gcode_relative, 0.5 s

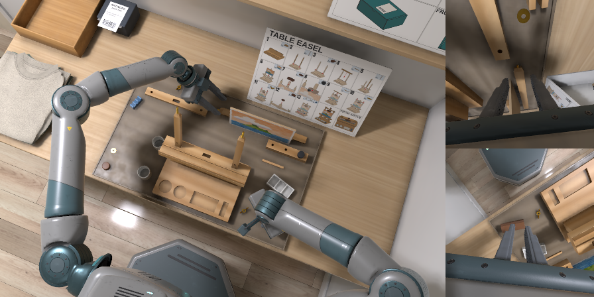R 423 -181 156, 0 0 -100, 60 80 0, 22. L 743 122 61, 5 -58 -81, 100 8 0, 50. Camera 235 -135 1455, 25 12 -96, 43 -90 0

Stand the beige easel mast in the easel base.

T1 G91 G1 X0.0 Y-0.1 Z0.0
T2 G91 G1 X1.5 Y-19.5 Z-26.1
